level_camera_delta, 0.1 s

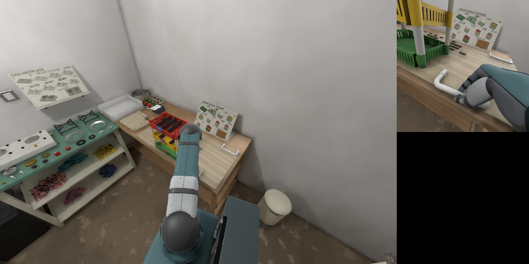R -59 933 600, -37 88 29, 55 -4 83, 2, tips 15 35 124, 16 59 126, 6 44 68. Base. Head -69 41. Camera 957, 0 66 76, 100 0 0

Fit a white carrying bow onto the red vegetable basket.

R500501500500500500499t500499500i500501500m500500501 B500500500
